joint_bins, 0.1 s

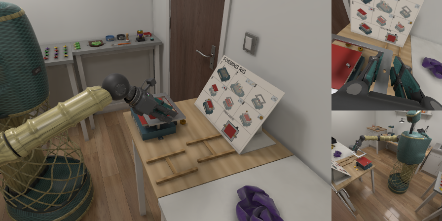R joints 69 51 119 103 69 56 15, 890 -189 199, 63 44 -64, 57 -82 -1, 29. Torso joints 640. Base. Camera 1048 -917 706, -18 81 -55, 98 22 0

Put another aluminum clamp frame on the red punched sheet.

129 125 127 134 123 132 138 2 128 128 128 128
